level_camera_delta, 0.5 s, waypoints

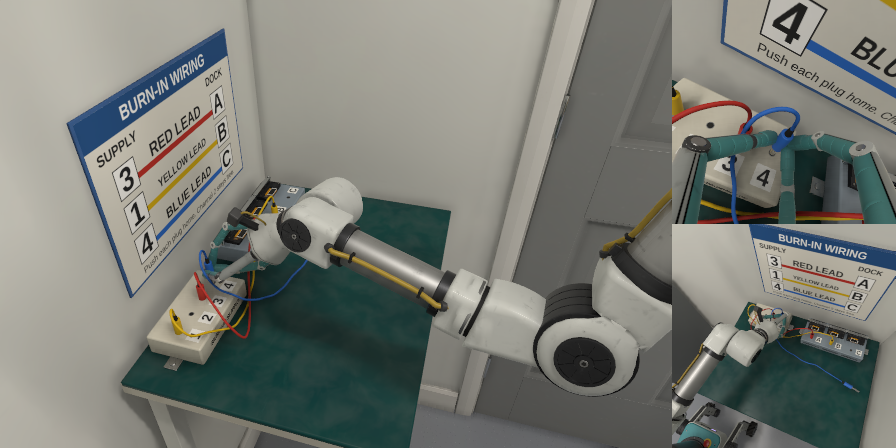R -224 596 653, -74 63 25, 33 2 94, 8, tips 0 -14 199, 5 7 197, -4 7 197. Base. Camera 669, 0 60 80, 100 0 0

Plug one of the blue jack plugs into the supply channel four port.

R500503501496501488492t500511497i495493497m503494498 B500500500
